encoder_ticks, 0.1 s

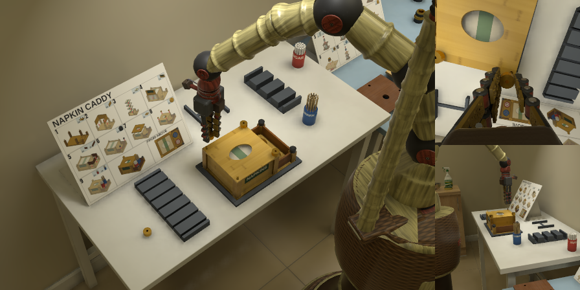R joints -45 23 29 83 -1 45 -167, 472 434 169, 1 -1 -100, -54 84 -1, 23. Torso joints 294. Base. Camera -622 863 1447, 61 -25 -75, -38 -92 0
1539,2314,2376,2991,2037,2554,145,23,294,0,0,2048

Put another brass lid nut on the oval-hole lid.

1534,2316,2375,2988,2050,2554,134,13,294,0,0,2048
